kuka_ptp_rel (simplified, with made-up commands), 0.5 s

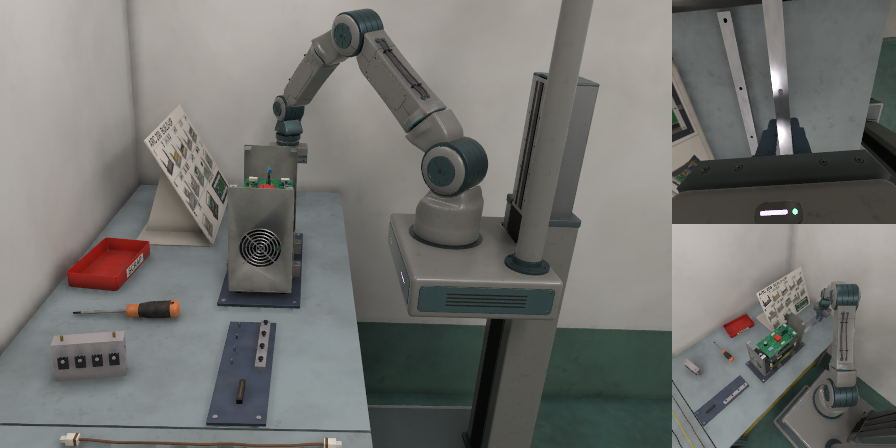R joints 42 44 -10 92 9 44 34, 430 -420 74, 0 0 -100, -100 0 0, 18. Torso joints 504. Base. Camera 388 1250 639, -6 -92 -38, -100 4 6

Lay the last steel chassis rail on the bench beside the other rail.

PTP_REL {A1 0.35, A2 3.88, A3 0.58, A4 0.20, A5 0.83, A6 -4.05, A7 -0.59}
GRIP(13.4)
